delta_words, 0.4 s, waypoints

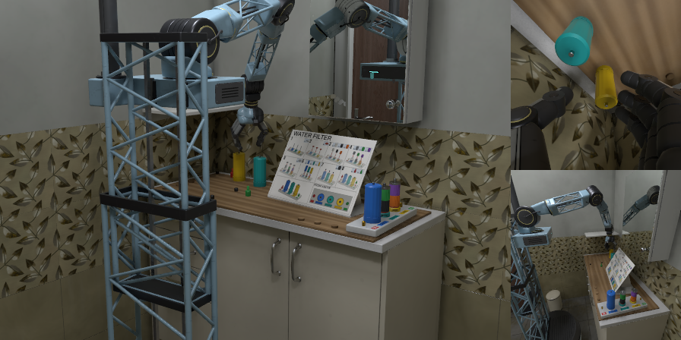R -30 433 2669, -6 95 30, -98 1 -20, 66, tips 0 -46 176, 30 43 178, 0 44 178, -30 43 178. Base. Camera 1493, 0 20 98, 100 0 0

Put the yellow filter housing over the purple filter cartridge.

R left 21 down 8 away 61 tipaway 2 ccw 29 tipleft 1 open 1t500500500i500500500m500500500r500500500 B500500500
